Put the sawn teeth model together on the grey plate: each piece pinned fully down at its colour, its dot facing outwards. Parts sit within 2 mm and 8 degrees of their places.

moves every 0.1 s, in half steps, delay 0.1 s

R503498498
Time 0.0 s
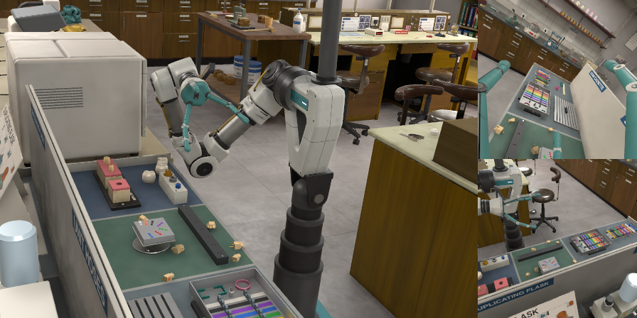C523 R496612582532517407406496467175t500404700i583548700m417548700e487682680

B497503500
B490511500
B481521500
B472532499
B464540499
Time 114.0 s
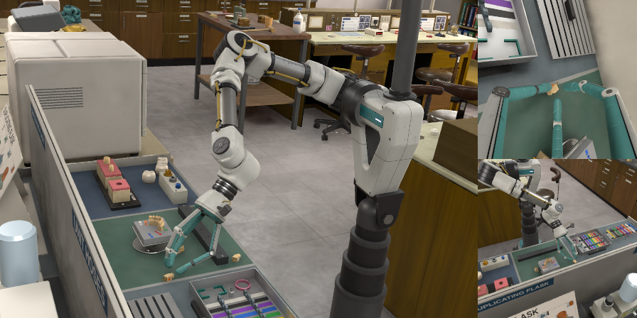C523 R480686527450571450414464536024t500482700i516510700m484509700e510578633

R493520488
R495514491
hold
R501502497
hold
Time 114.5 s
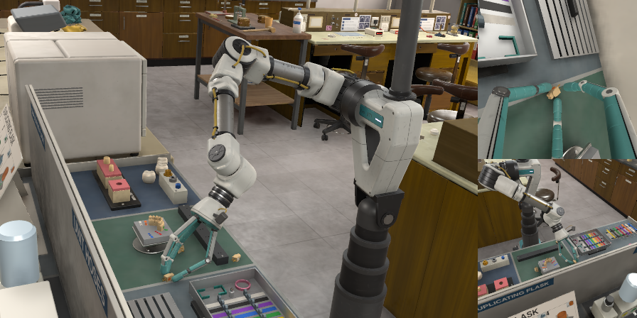C523 R479690525450571450414464536024t500482700i516510700m484509700e509582631

Rt500503500i497498500m503498500
R502500499t500505500i495497500m505497500
Rt500506500
Rt500506500i495497500m505497500
Rt500501500i495497500m501499500
Ri495497500
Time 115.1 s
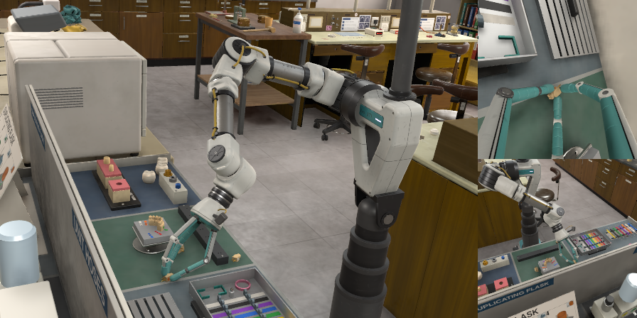C523 R479690525450571450414464536014t500487700i511507700m488508700e509582631

Ri495497500m500499499
Ri495497499
Rt500504498i497498498m505496498
Rt500508497i493496496m510493496
Rt500512496i489493494m515491494
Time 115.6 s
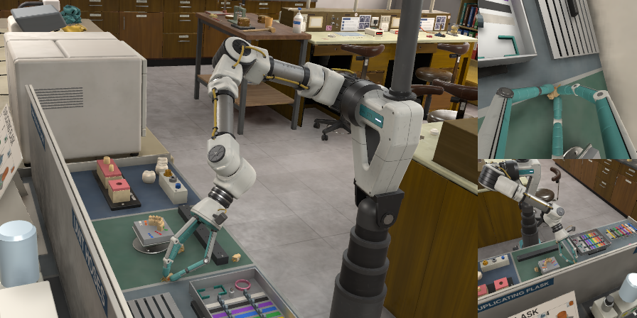C523 R479690525450571450414464536009t500487700i505503700m488507700e509582631

Rt500512496i488493494m515490494
Ri489493495
R502502499m512489495
hold
Ri489494496m512488495
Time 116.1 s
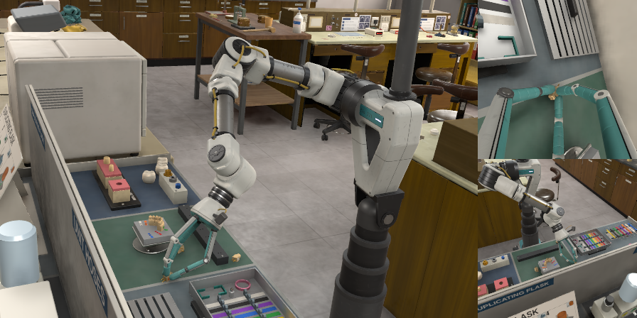C523 R478690525450571450414464536005t500489699i504502698m491508699e509582631

hold
hold
R502494499e502496499
R502482499499500498500m512487494e504486502
R504464502497502495500
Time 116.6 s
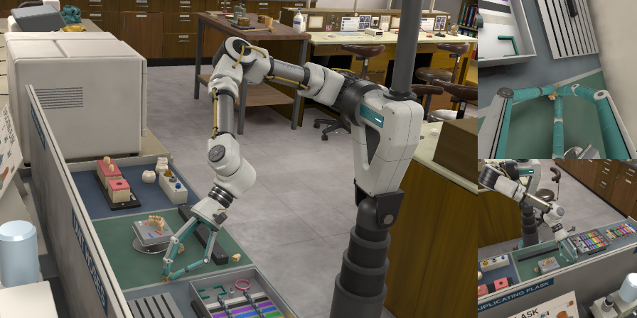C523 R478690525450571450414464536005t500489699i503502698m491508700e509582631

R508446509493506488500t500509497i495497498m510488494
R511444522487514475500t500507498i498499500m508490496
R513452534482524462500m508489495
R517470548475534445500
R521482559470544434500t500508497
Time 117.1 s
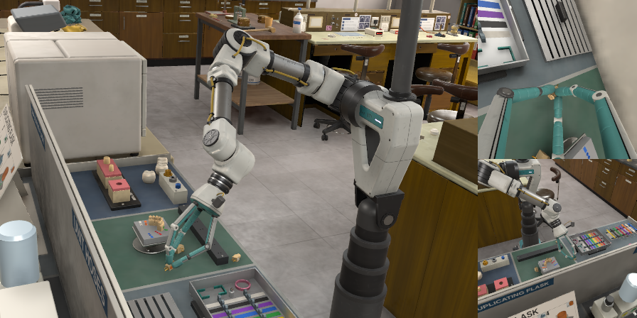C523 R480682528455573449413476543004t500489699i501501698m490507700e509577638

R525492569470550422500
R526494571472554417500
R524496572477558414500t500509497i498499499m509488495e481564625
R524496572480558412500t500510497i496498498m511487494e489564618
R525496574487560412500t500511496i495497497m512486493e495562605
